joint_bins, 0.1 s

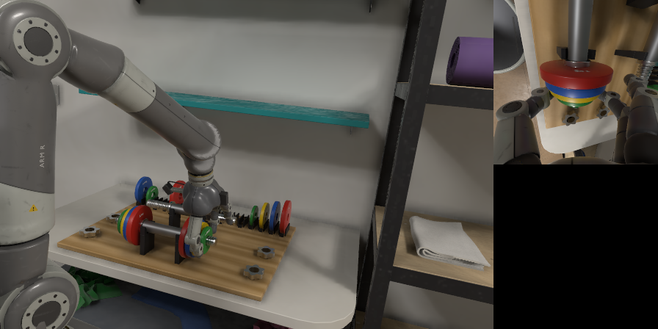R joints 16 -4 1 126 -5 50 -37, 492 -91 97, 28 2 -96, 96 7 28, 69, tips 0 -47 176, 30 94 177, 0 45 178, -30 94 177. Torso joints 602. Base. Camera -299 -486 522, 91 34 -24, 37 -92 9

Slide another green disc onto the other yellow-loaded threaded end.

128 128 128 128 128 128 128 142 128 123 128 128 140 121 128 134 128 128 140 122 128 128 128 128
